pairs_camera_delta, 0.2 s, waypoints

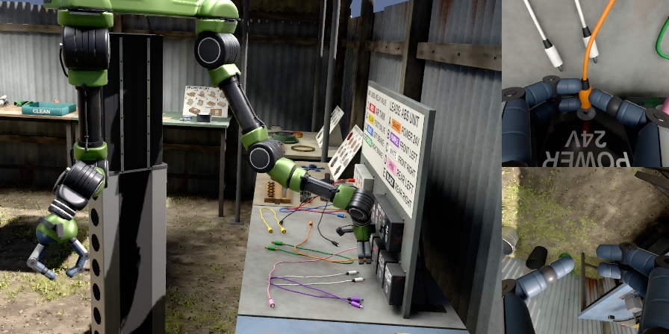R -443 261 1247, 9 100 1, 87 -8 49, 24, tips 0 -21 130, 12 20 130, -12 20 130. L 377 314 1768, 11 97 22, 15 -23 96, 6, tips 0 12 129, 12 -12 130, -12 -11 130. Base. Camera 766, 5 -97 -24

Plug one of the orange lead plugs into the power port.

R: position x=+0 y=+0 z=+0 grip=+1 thumb thumb_x=+0 thumb_y=-1 thumb_z=+0 index index_x=+0 index_y=+0 index_z=+0 middle middle_x=+0 middle_y=+0 middle_z=+0 | L: position x=+9 y=-1 z=+0 grip=-6 thumb thumb_x=+0 thumb_y=-14 thumb_z=-8 index index_x=+0 index_y=+15 index_z=-10 middle middle_x=+0 middle_y=+16 middle_z=-13 | base forward=+0 left=+0 turn_left=+0.0
